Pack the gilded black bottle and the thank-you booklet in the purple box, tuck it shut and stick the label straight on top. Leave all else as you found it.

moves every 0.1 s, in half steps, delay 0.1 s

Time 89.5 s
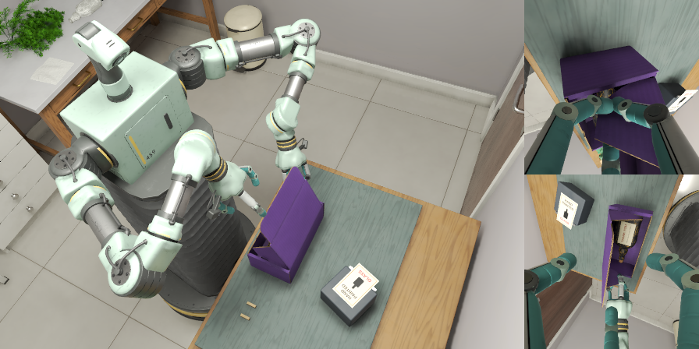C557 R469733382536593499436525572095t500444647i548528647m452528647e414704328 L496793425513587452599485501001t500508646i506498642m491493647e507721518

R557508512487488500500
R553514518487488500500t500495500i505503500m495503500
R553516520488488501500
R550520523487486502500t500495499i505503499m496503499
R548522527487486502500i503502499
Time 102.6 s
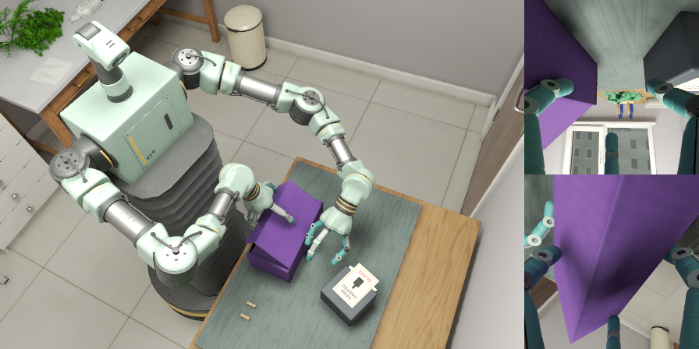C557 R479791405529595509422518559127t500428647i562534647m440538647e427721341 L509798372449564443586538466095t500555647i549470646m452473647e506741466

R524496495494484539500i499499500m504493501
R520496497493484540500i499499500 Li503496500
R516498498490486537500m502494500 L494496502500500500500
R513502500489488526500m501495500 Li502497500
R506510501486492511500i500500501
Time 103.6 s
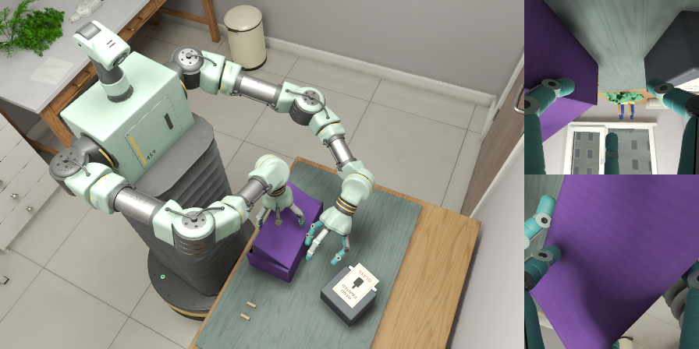C557 R482796405506600497412507547126t500428646i562536647m440535647e437716354 L509798373448564444586538465095t500555647i548471646m452473647e506741466

R497502500498502494500m497496500
Li501498500
Rm497496500
hold
Rm497497500 Li501499500
R494494502m497497499
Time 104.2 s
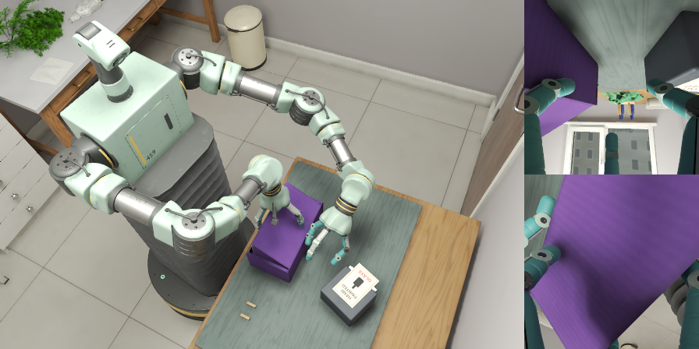C557 R482797405510599495412511546128t500427646i563536647m439535647e436716354 L509798373448564444586538465094t500555647i548472646m452473647e506741466

R489488506
R477478510t500501501m497497499
R466470515499500498500
R452464523496500495500t500501500m499499500 L497494500
R444466529496500491500m501502500 L500490500
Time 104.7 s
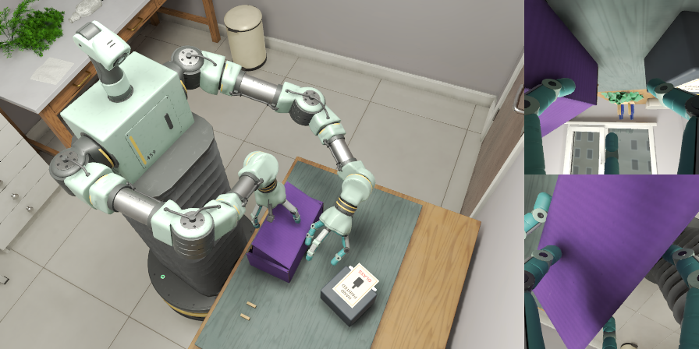C557 R478793407511599495412512547128t500428647i563536647m436533646e436713353 L509798373448564444586538465094t500555647i548472646m452473647e506741466

R442478529493500488500m502503500 L506480495i500500501
R448498527493500488500t500499500 L516470491
R456524521494500489500 L524460485i499501500
R466542515496500491500 L525458484500498500500
R472554513497500492500t500502500 L520464487
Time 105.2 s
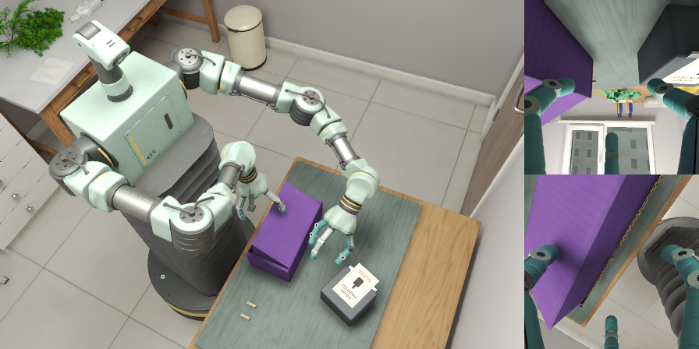C557 R468793412520598490414522546130t500425646i563536647m438536646e437713355 L513793371448564443586538465094t500555647i548472647m452473647e506737462

R477556510495500494500t500504501 L513472490
R482550509496500495500 L505484496
R486542505498500497500t500505501e505524514
R491528502t500505501e501518504
R496516501499500498500t500506501
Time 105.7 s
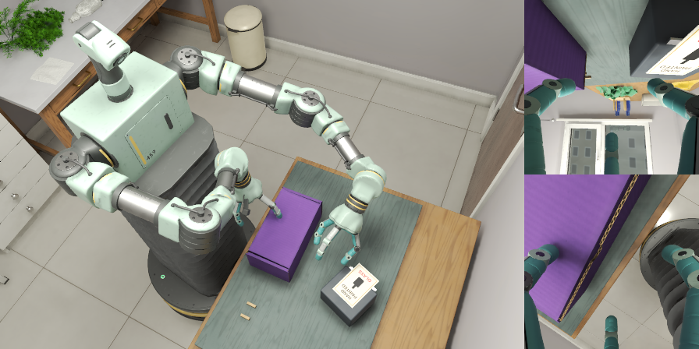C557 R465804414523596487415527545130t500426646i563536647m438536646e439719358 L516789369449564443586538466094t500555647i548472647m452473647e506735460

R496498501
R497484500
R497466500t500505501
R499456498t500501500
R497456500t500498500
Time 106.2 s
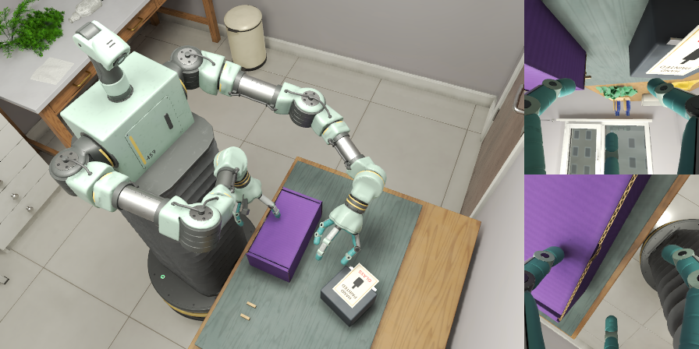C557 R465801414524596487415527545126t500431647i563536647m438536646e439717358 L516790369449564443586538466094t500555647i548472647m452473647e506735460

R497466500t500497500
R496480501
L496496501
hold
hold
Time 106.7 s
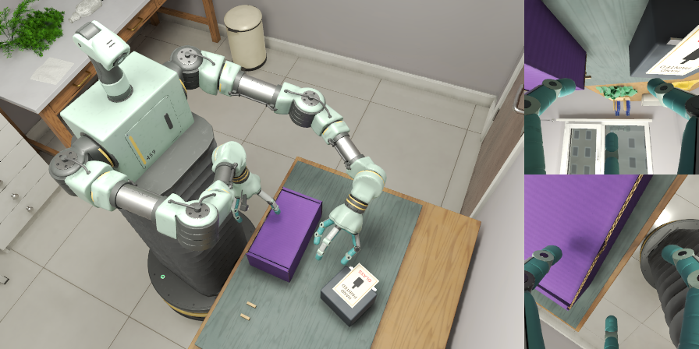C557 R465796414524596487415527545128t500428647i563536647m438536646e439714358 L516790369449564443586538466094t500555647i548472647m452473647e506735460

R498486491 L495492506502498496500
R500472477500500497500 L497486512503494490500
R500456450500500493500 L498476527507490482500
R497448422500500487500 L499470538508486477500
R494450395500502483500 L500466553510482470500
R489458378498502481500 L500464563511478464500
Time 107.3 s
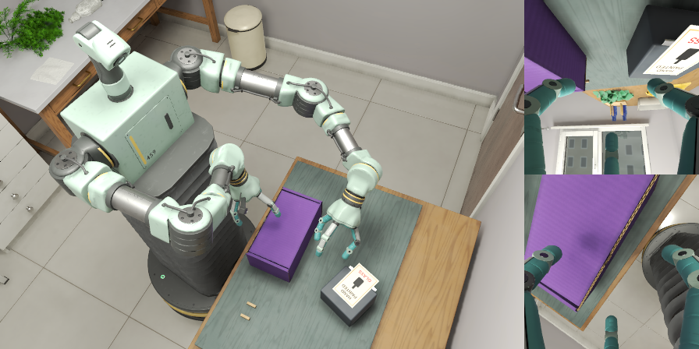C557 R465789405528595487416531545128t500428647i563536647m438536646e432707347 L516786374460571443591530473094t500555647i548472647m452473647e510730473

R484468369497504482500 L498462571512476463500
R480472367495504484500e401474402 L498462577512476463500
R476474368495504486500e396476411 L498462584512478466500
R473474370493504488500e390476417 L497460592512478466500
R468474371493506490500e385482424 L495458604514478465500
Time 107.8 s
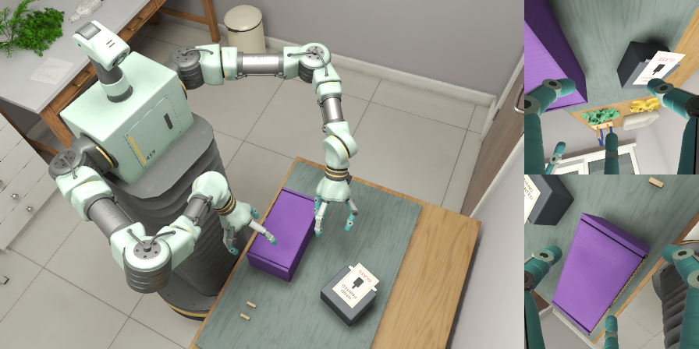C557 R463783376539591484422542546128t500428647i563536647m438536646e410701326 L518779390491583445599505491094t500555647i548472647m452473647e512715493

R464474372493508490500e381484432 L494458612514478465500
R460472373494508492500e378484441 L490460620514478465500
R455472374494506492500e370486447 L488466624514478465500
R450472377495506494500e366490455 L488478617514478465500
R444472379495506494500e364496465 L489492606512480469500
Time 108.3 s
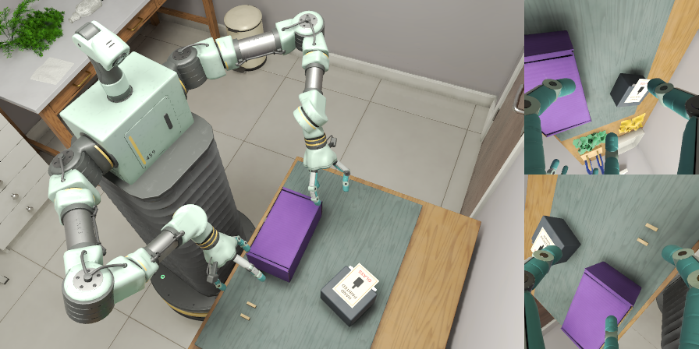C557 R455777349544587478427549548128t500428647i563536647m438536646e383697313 L518771415522586454597479507094t500555647i548472647m452473647e508705513

R439474388497504492500e360502473 L492502576509486476500
R436476398498504491500e361508482 L497504550506490485500
R442482423500502493500 L500504523
R455488446499502496500
R474494475
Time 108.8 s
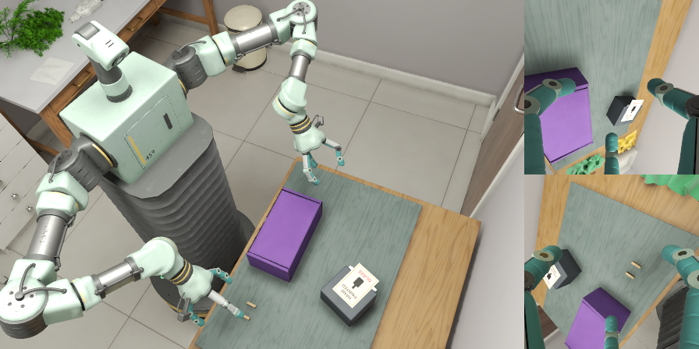C557 R442772326548584476431553549128t500428647i563536647m438536646e355699309 L517772429538584461593465514094t500555647i548472647m452473647e506705519

hold
L498498501
hold
L497496502499500498500
hold
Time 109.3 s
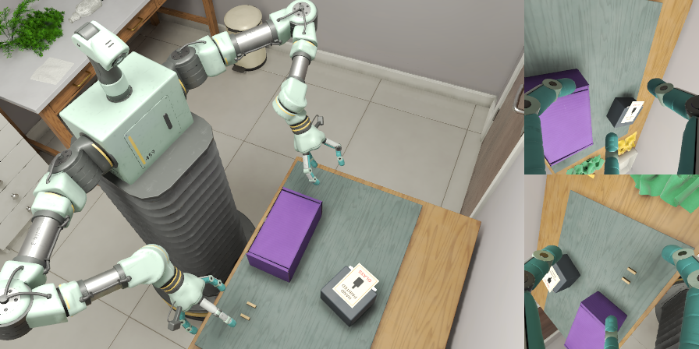C557 R440772324548584475432554549128t500428647i563536647m438536646e353699309 L517772429538584461593465514094t500555647i548472647m452473647e506705519

hold
R498496501 L498498501
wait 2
L500500500
R500496503 L501500502
hold
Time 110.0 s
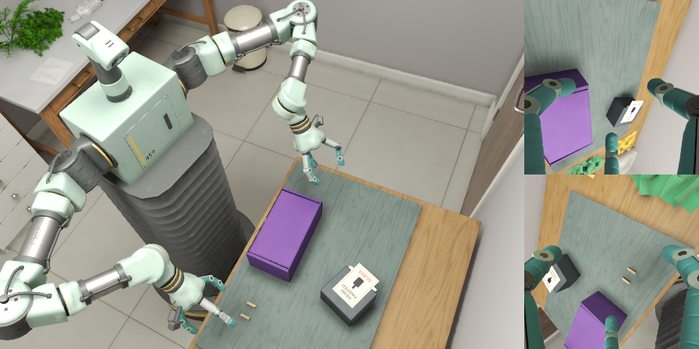C557 R440772324548584475432554549128t500428647i563536647m438536646e353699309 L517772429538584461592464514094t500555647i548472647m452473647e506706519

L500498503
hold
hold
B499503501
B495514506
B489530512
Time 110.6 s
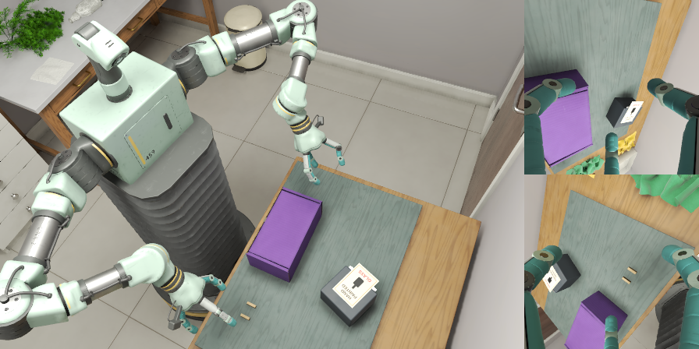C557 R441772325549584476432554549128t500428647i563536647m438536646e354699310 L518772430538584461592464514094t500555647i548472647m452473647e506706522

B484543517
R505488521497500500500 L505500521498500501500 B483549518
B484545517
B488533513
B494516507
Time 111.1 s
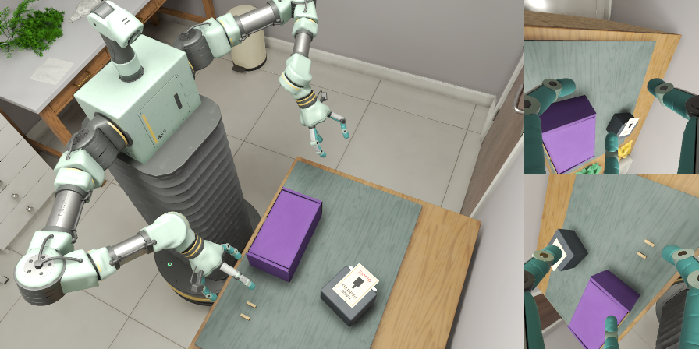C557 R453771349550584477429555545128t500428647i563536647m438536646e366699327 L525772458540584463592465519094t500555647i548472647m452473647e507706547

B500510504
B504517505
B507533510
B509547514
B510558517
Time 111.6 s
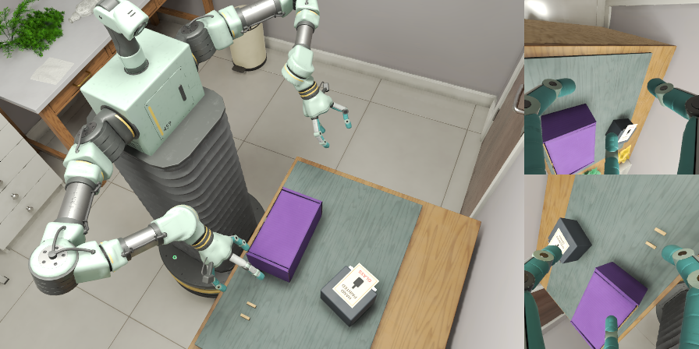C557 R461773356551584480429554545128t500428647i563536647m438536646e380699339 L529771466542584466591463521094t500555647i548472647m452473647e514706563

B509563518
B509563518
B509556517
B508546514
B506533510
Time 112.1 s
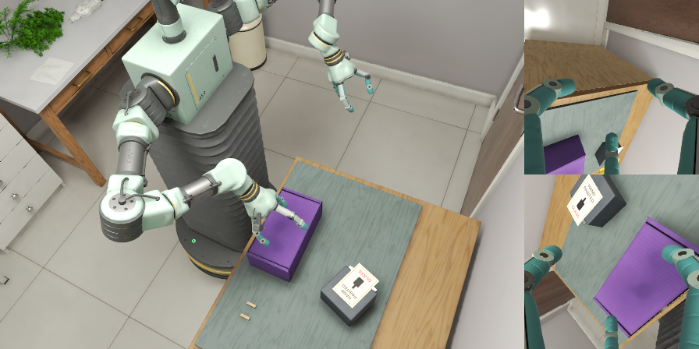C557 R490771389551584482425554539128t500428647i563536647m438536646e406699360 L552773503543584467590465527094t500555647i548472647m452473647e528705591

B503519505
hold
hold
hold
hold
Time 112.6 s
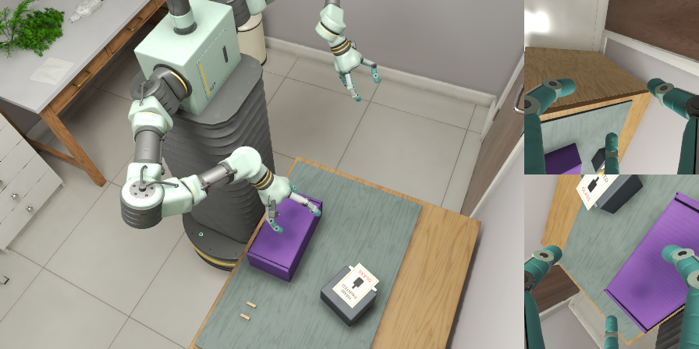C557 R495772393552584483425554538128t500428647i563536647m438536646e410699364 L555772509544584468589465528094t500555647i548472647m452473647e530705596

hold
hold
hold
hold
hold
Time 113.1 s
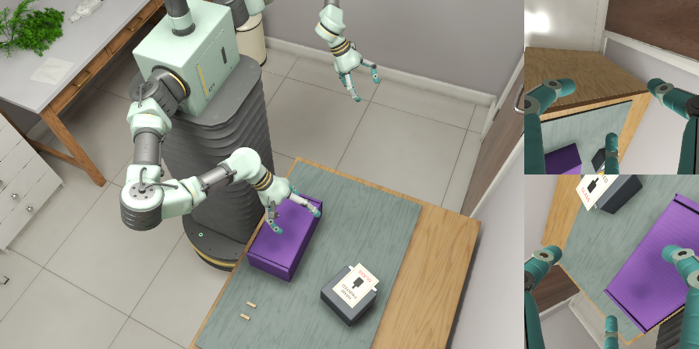C557 R495772394552584483425554538128t500428647i563536647m438536646e411699364 L555772509543584468589465528094t500555647i548472647m452473647e529706596

hold
hold
hold
R502498499498500501500t500502500i498499501m503499501
R506500494494502501500t500506501i492496502m509496502
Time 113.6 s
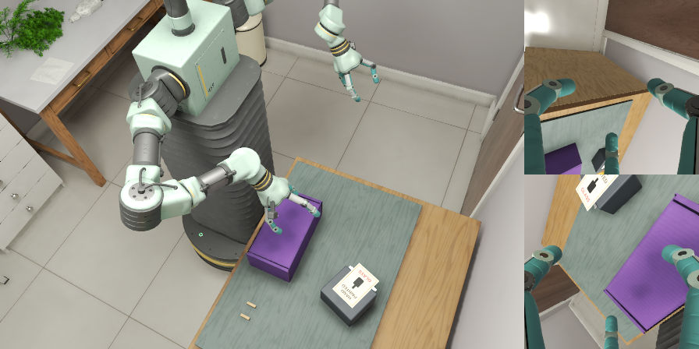C557 R495772393552584483425554538128t500428647i563536647m438536646e411699364 L555772509544584468589465528094t500555647i548472647m452473647e529706596

R511500487489502501500t500504500i496498500m504498500
R516498478485502501500t500503499m503498499
R517494468482502505500t500501499i499500499m501499499
R517488459480502506500t500501499i498499499m503498499
R514484454479502507500t500503500i497499499m503498500
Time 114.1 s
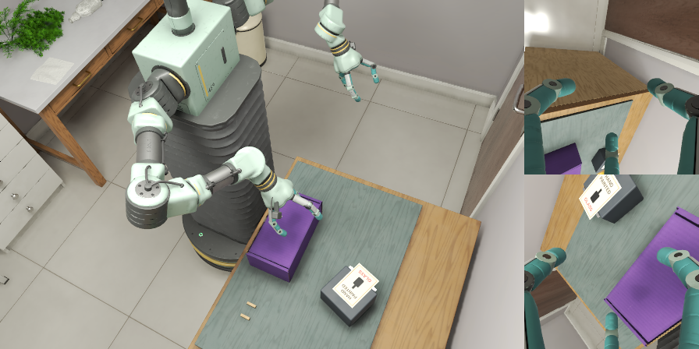C557 R498772390551583476425556534117t500434647i558533647m444533647e415698365 L555772509544584468589465528094t500555647i548472647m452473647e529706596

R515482451480500506500t500504500i497498500m504497500
R520490453483496507500t500504500i496498500m503498500
R528500455488494507500t500503500i496497500m505497500e527488508
R537516467492492506500t500503500i496498500e536500508
R544526477494490506500t500507500i496498500m505497500e546508510
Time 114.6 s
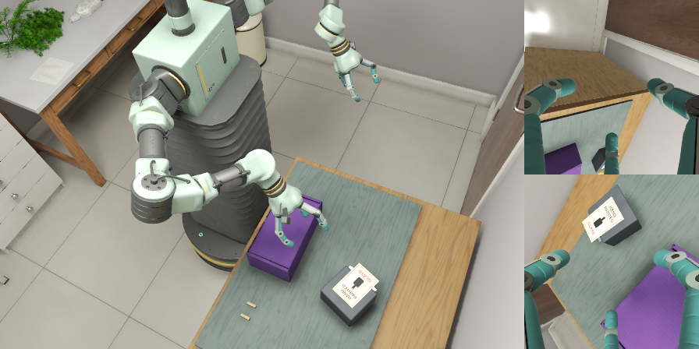C557 R503770378546582465421556525104t500438646i552530647m449529646e420694367 L555772509544584468589465528094t500555647i548472647m452473647e529706596

R545536487496488505500t500503500i496498500
R547538491495486503500t500506500i496497500m505498500
R546540494495488503500t500502500i496497500
R545542494494490501500t500506500i496497500m505498500
R544540497492492502500t500502500i496498500m503498500
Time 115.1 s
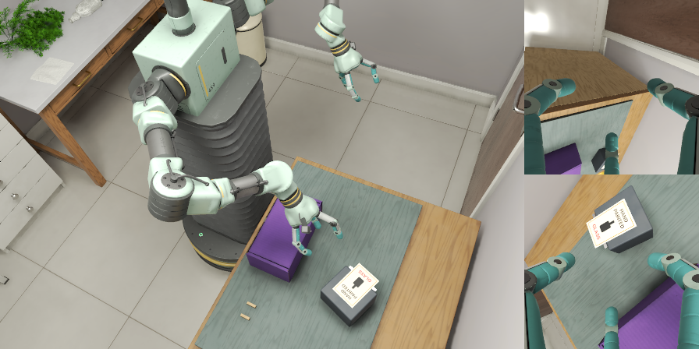C557 R514779375546582466417554516092t500445646i547527647m455526646e430699369 L555772509544584468589465528094t500555647i548472647m452473647e529706596

R543540500488492502500t500506500i496498500m504497500
R540536499484496504500t500503500i496498500m503498500
R537536501482498505500t500505500i496498500m504497500
R531532499481502503500t500505500i496498500m504498500
R530530500480502504500t500505500i496498500m504498500e565516533
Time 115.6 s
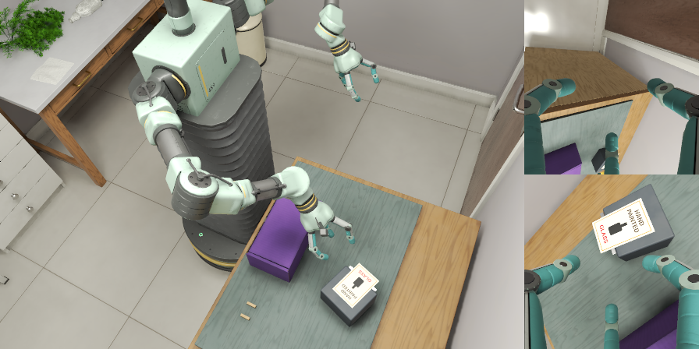C557 R523787374545580460415552508079t500451646i541524647m460523646e443704373 L555772509544584468589465528094t500555647i548472647m452473647e529706596

R524526499480504504500t500505500i496498500m504498500
R522522499480504504500t500505500i496497500m504498500
R518520500480508504500t500505500i496497500m504497500
R516518501480508504500t500505500i496497500m504497500
R515516499480508504500t500505500i495498500m504498500
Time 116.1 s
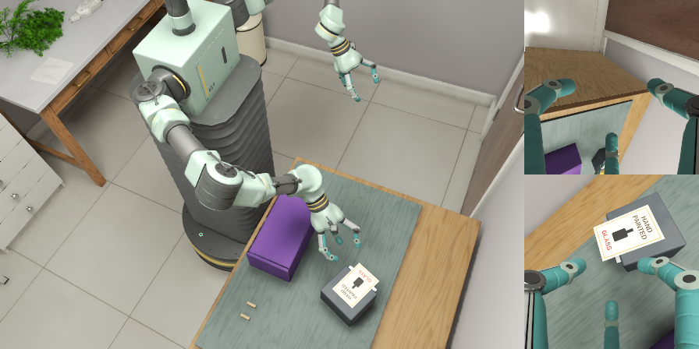C557 R529793374541574447414550503066t500459646i536520647m465520647e455707381 L555772509544584468589465528094t500555647i548472647m452473647e529706596

R515516499480508504500t500505500i495498500m504498500
R513516500480508504500t500505500i495498500m504498500
R513514500480508504500t500505500i496497500m504498500
R512514498481508503500t500505500i496497500m504498500
R511514499481508503500t500502499i497498499m503498499
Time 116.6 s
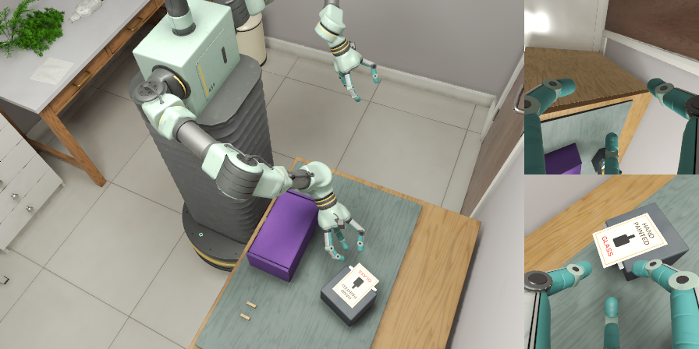C557 R532797373535566434412548501052t500467646i530517647m471517646e465711389 L555772509544584468589465528094t500555647i548472647m452473647e529706596

R510514497481508503500t500506498i491495497m508495497
R511512499480508504500t500504500i496498500m504498500
R510514497480508504500t500503501
R510514497481508503500t500502502i499499502m501499502
R512518493484508504500t500503501i497498501m503498501
